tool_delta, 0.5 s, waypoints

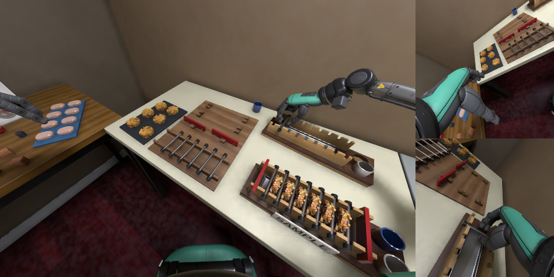R 308 355 419, -6 100 3, -74 -7 67, 17, tips 15 31 125, 24 63 126, 7 63 126, -10 42 63, -22 39 58. L -403 204 191, 1 100 0, -41 0 -91, 96, tips 15 12 123, 21 -106 124, 4 -106 125, -13 -107 122, -28 -104 102. Base. Camera 424, 0 74 67, 100 0 0

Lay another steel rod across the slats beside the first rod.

R563542422490498497499t500499500i500501499m500500500r500498503l501500501 L500500500 B500500500
